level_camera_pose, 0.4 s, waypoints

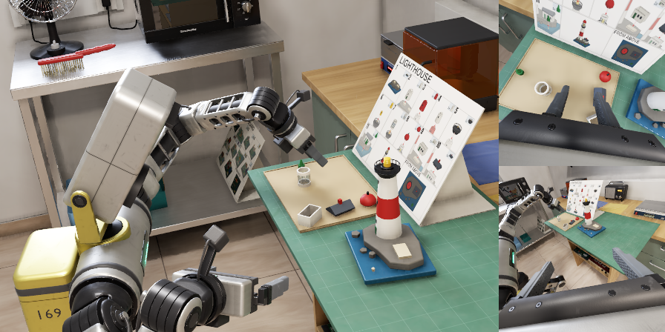R -74 648 893, 39 42 82, 91 -5 -41, 110. L 77 798 1567, 54 81 23, 40 -1 -91, 47. Base. Camera 927, -5 46 89, 99 10 0
R482662473539542582591495459110 L519699642554581523540499409047 B500500500

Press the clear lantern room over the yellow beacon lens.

L509714663548582532556500417047
